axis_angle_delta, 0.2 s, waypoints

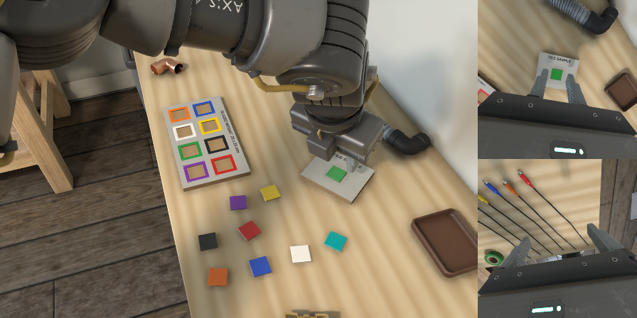R 498 23 114, 0 0 -100, 0 -100 0, 110. L 614 582 51, 27 19 -94, 57 -82 -1, 36. Camera 374 209 526, 15 65 -74, 96 -28 -5

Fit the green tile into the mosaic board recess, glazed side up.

right position: 0.0 0.0 0.0
left position: 0.5 0.2 -1.1; rotation: 0.14 -0.69 0.71 1.1
